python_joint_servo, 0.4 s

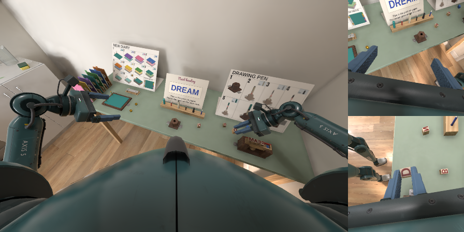R joints 19 67 -36 95 -75 65 -78, 406 -312 146, 8 61 -79, 99 -13 0, 21. L joints -2 36 18 126 -107 83 -38, 419 264 294, 53 -57 -63, -79 -59 -13, 110. Torso joints 507. Base. Camera 104 1 647, 61 1 -79, 1 -100 0
right.servo_j([0.330, 1.175, -0.628, 1.653, -1.317, 1.129, -1.353])
right.gripper.move(0.021)
left.servo_j([-0.026, 0.622, 0.309, 2.208, -1.872, 1.449, -0.666])
left.gripper.move(0.110)
torso.move(0.507)
base.move(0.000, 0.000, 0.000)

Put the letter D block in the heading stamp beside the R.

right.servo_j([0.079, 1.408, -0.525, 1.566, -1.007, 1.027, -1.603])
right.gripper.move(0.000)
left.servo_j([-0.026, 0.622, 0.308, 2.208, -1.873, 1.449, -0.665])
